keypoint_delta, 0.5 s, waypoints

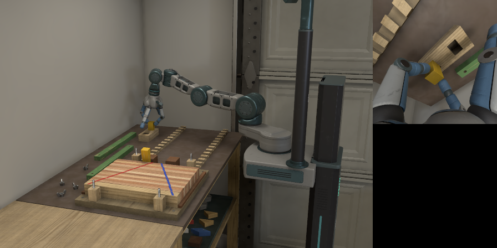R -201 598 2150, -14 99 10, -94 -16 31, 31, tips 0 -27 156, 124 0 139, 0 24 155, -123 0 139. Base. Camera 679, 0 27 96, 100 1 0

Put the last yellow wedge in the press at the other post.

R496514501515501495492499503t500495502i501500499m500507503r499500499 B500500500
